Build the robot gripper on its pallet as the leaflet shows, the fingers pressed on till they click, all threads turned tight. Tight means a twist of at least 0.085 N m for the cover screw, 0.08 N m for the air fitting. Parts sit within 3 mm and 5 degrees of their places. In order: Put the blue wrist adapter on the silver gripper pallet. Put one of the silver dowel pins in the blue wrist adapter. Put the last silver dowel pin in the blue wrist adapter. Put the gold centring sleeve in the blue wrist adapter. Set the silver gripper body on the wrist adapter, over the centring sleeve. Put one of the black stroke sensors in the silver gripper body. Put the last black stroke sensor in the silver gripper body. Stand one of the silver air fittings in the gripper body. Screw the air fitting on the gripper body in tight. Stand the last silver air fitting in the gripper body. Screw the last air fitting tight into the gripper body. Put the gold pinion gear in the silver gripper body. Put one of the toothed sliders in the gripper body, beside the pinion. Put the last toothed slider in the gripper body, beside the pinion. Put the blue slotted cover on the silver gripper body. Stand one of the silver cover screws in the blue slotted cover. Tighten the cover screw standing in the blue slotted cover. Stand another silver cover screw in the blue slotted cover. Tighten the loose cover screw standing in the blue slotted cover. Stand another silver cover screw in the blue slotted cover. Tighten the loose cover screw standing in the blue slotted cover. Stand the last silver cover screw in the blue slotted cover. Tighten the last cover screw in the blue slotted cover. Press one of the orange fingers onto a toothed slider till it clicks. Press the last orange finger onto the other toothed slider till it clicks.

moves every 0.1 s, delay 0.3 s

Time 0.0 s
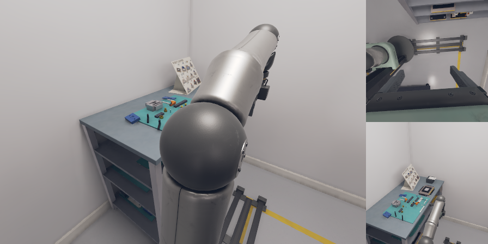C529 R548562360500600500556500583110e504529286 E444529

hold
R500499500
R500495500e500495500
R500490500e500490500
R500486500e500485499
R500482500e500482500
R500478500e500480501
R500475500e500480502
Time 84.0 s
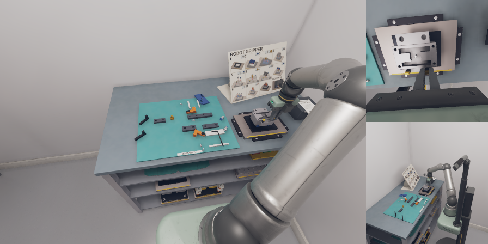C549 R610644379500600499599500515009e579545305 E491549

R500502500500500500510
R500502500500500500507
hold
hold
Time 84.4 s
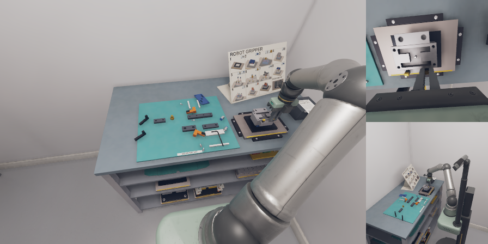C549 R610645379500600499599500515014e579545305 E491549

R500496500
R500487500
R493481500500493501500
R482482500499481503500
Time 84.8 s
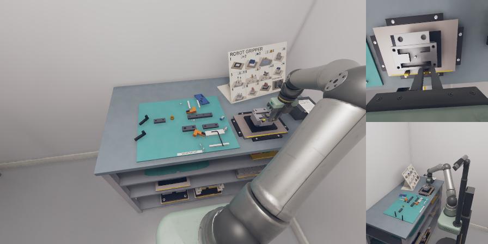C549 R610644379500600499599500515016e579545305 E491549

R474488500498471505500
R471493499499467506500
R469496499500465507512
R469497500500465507500
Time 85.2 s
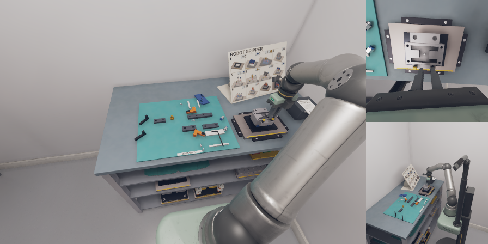C549 R602637379495600496589506546016e578543303 E491549

R470498500500465507500e507504498
R469499499501465508500
R470500499502465508500
R469501500503465508500
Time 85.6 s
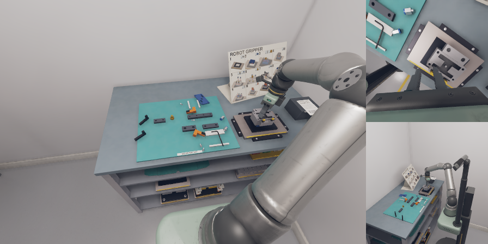C549 R588636379488599492551513585028e579543301 E491549

R469502500504466509500
R470503499504466509500
R470505499505466509500
R469506500505466510500
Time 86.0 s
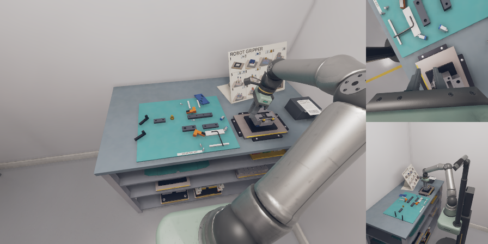C549 R575636379480597489499511599028e582545301 E491549

R472510500506466511500e517518506
R474515500507466511500e519521507
R480520499507469510500e518523508
R485525500507472509500
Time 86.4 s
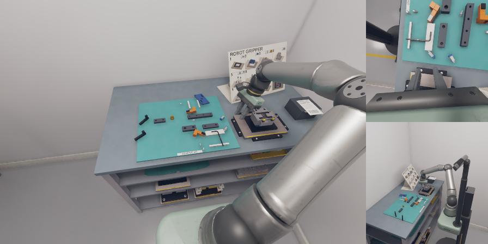C549 R562640378472595485448499586028e587550303 E491549

R492525500506479508500
R495522499503489505500
R497515499501496501500
R499507500
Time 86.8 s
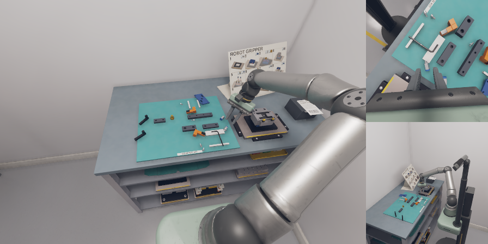C549 R556649378467593482423485561028e595561307 E491549

R500501500500500500500
hold
R500500500
R500504499
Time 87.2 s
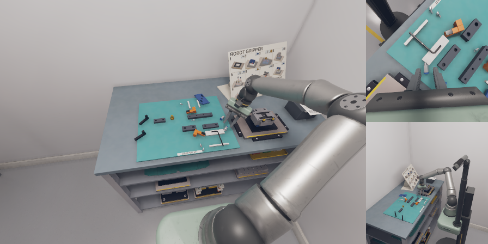C549 R555653378467592481420483558028e596563308 E491549

R499510499498499499500
R498514499
R497514499
R498511498
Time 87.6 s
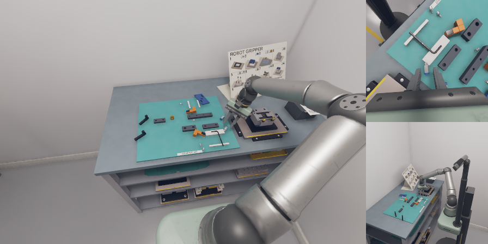C549 R555656378468592480420485558028e596564309 E491549

R498509499
R499506500
hold
hold
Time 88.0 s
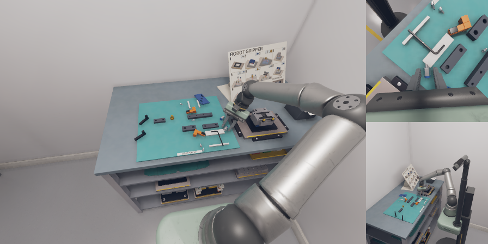C549 R554661377468592479420485558028e596566311 E491549

R500500500500500500472
hold
hold
hold
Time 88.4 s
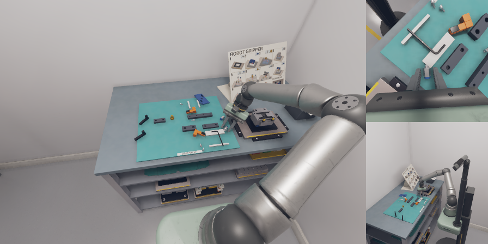C549 R554661377468592480420485558018e596566311 E491549

R500499500
R500495500
R500489500
R500486500
R500485500
R500490500
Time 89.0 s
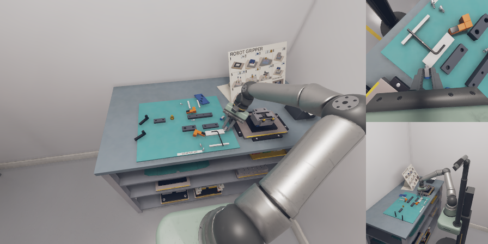C549 R554660377468592480420485558018e596565311 E491549

hold
hold
hold
R501489500502502492500
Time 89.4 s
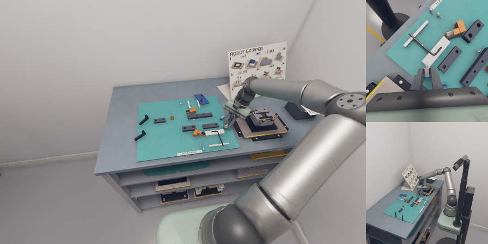C549 R554655377468592480420485558018e595563310 E491549

R502477501505504485500
R502472501507505481500
R505475502508506480500
R507476504509507480500
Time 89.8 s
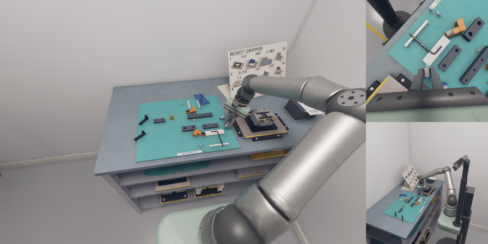C549 R555650377478596484420492560018e590556308 E491549

R510477505510506480500
R514480506510506480500
R517483508511507480500e472481492
R520487510511506481500
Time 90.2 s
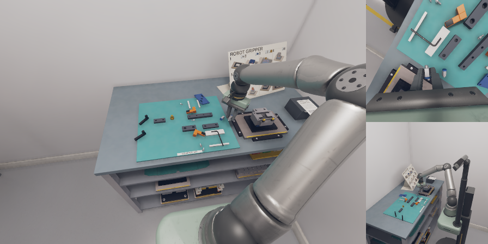C549 R559638379511599500427508568018e574540302 E491549

R522491510511506481500
R522493510512506481500
R522495511513506481500
R523497511513505481500
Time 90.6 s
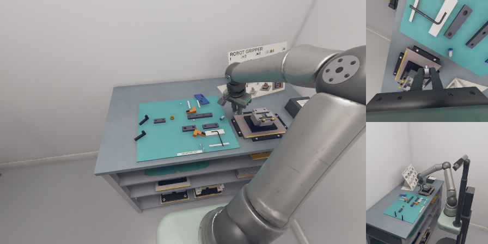C549 R566633383536592512437515576018e563533300 E491549

R523499511513505481500
R523500511514505482500
R524502511515504482500
R524503511515504482500e502514522
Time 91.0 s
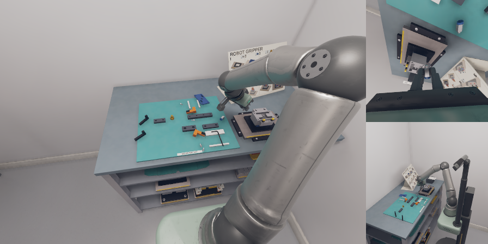C549 R577632388562575524448516584018e556533303 E491549

R523503511515503482500e505518525
R523504511515503482500e506521527
R522506510515502483500
R519510509512501486500
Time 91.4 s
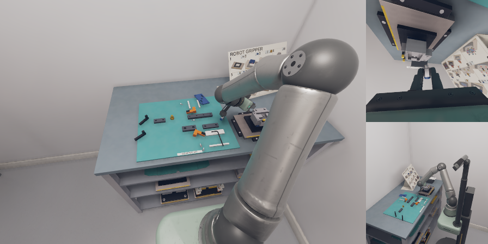C549 R588632393582545535457508590018e556538312 E491549

R514513507509501490500
R508514504505501494500
R502513501502500498500
R500507499
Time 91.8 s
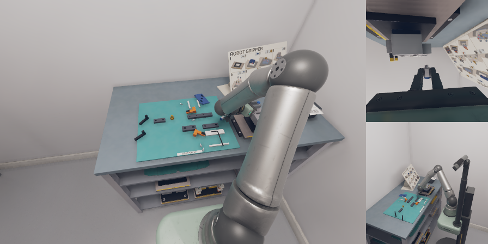C549 R595636397589524539460501592018e559548324 E491549

hold
hold
R500501500
R501503500
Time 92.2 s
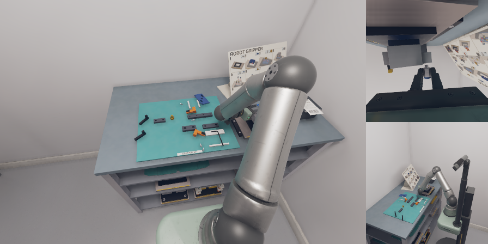C549 R596640397589521539460500592018e559551326 E491549

R501504501
R500504500
R500504500
R500504500
R500503500
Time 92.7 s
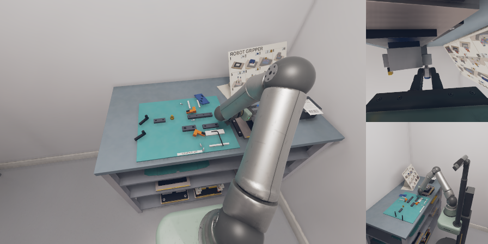C549 R596641397589522539460500592018e559552327 E491549

R500502500
hold
hold
R500501500500500500510
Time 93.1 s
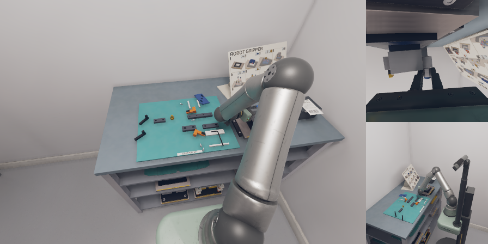C549 R596642397589521539460500592018e560553328 E491549

R500501500500500500507
hold
hold
R497496499
R493491497499500501500
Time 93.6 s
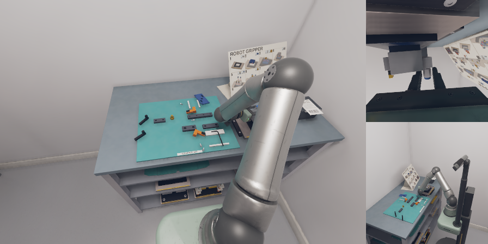C549 R596642397589521539460500592025e560553328 E491549

R493489497495499505500
R497493498489499511500
R500496499486498515500e506480476
R500497500486497516500e508482475
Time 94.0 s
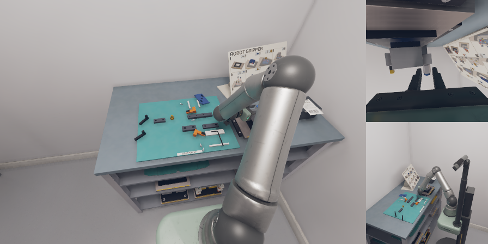C549 R594639396588529539459503591025e558549325 E491549

R501497500486496516500
R500498500486495516500
R500497501486495516500
R500497501486495516500
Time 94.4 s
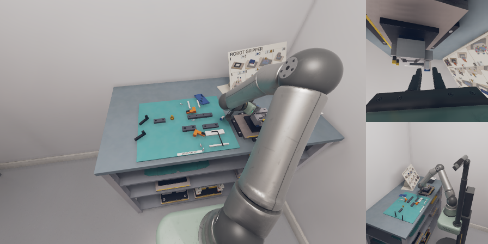C549 R594638396578553534454511588025e561541314 E491549

R500498500487494516500
R501497500487494517500
R502497501488494517503e525507492
R502498501489493517500
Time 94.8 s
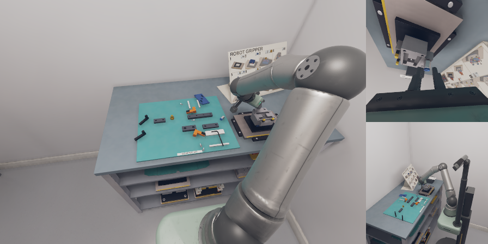C549 R594637396557579525443516580025e565539308 E491549

R502499500489492517500
R502500500489492517500
R502501501489493518500
R503501501490493518500
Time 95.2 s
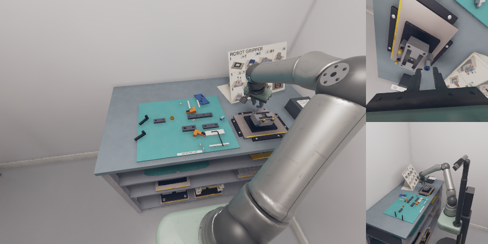C549 R595636396532594515431513571028e576543305 E491549

R502502501491493516500
R502504501493494514500
R501505501496496510500
R500503500498498504500
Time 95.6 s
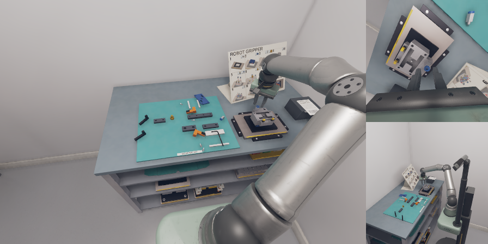C549 R596636397509600504422504563028e587553307 E491549

hold
hold
hold
R500504500
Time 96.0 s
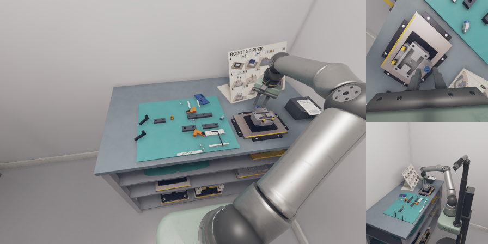C549 R596637397500600500420500560028e590557309 E491549

R500508500
R500511499
R500510500
R500509500
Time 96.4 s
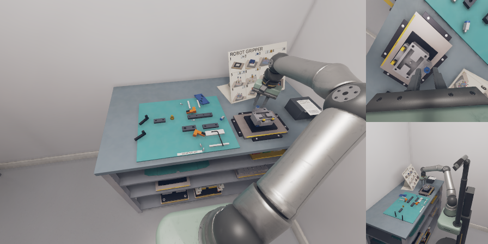C549 R596639397500600500420500560028e590558309 E491549

R500507500
R500504500
R500501500501500500492
hold
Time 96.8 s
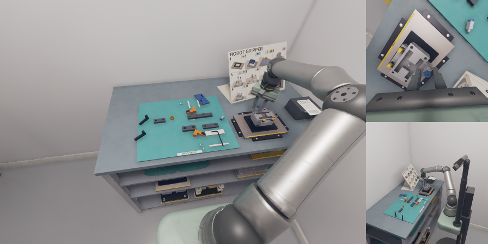C549 R596643397500600500420500560028e591559310 E491549

R500500500500500500492
hold
R500500500500500500493
hold
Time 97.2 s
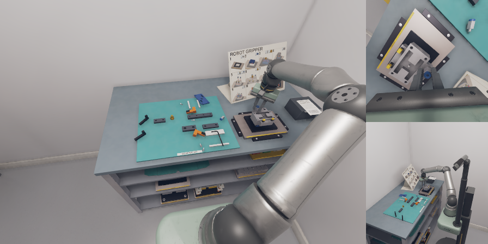C549 R596643397500600500420500560016e591559310 E491549

R500501500500503500500
R500501500500518500500e498499502
R500501500500535500500
R500501500500547500500
R500501500500553500500
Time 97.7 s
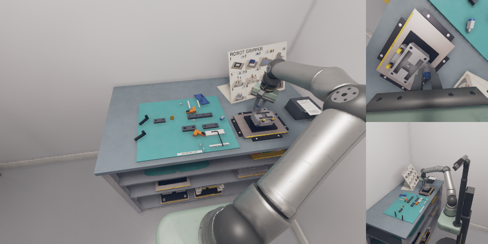C549 R596643397500600500423500564016e590558310 E491549

R500501500500555500500
R500502500500556500500e488494505
R500502500500556501500
R500502500500556501500
